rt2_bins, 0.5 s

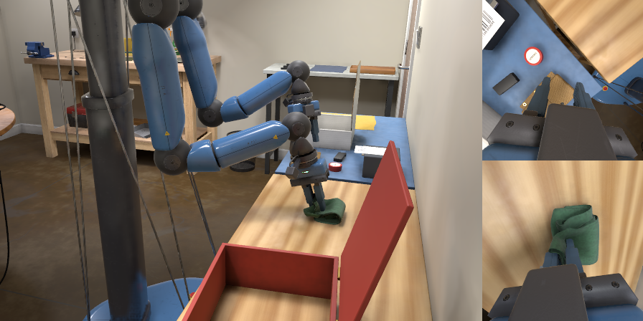R 479 -192 24, 29 -9 -95, 91 -28 30, 15. L 483 150 103, 18 -21 -96, -93 -36 -9, 43. Base. Camera 321 -1274 544, -4 94 -34, 100 4 0

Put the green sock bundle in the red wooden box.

0 129 128 129 128 127 128 244 128 128 128 128 128 128 137 128 128 128
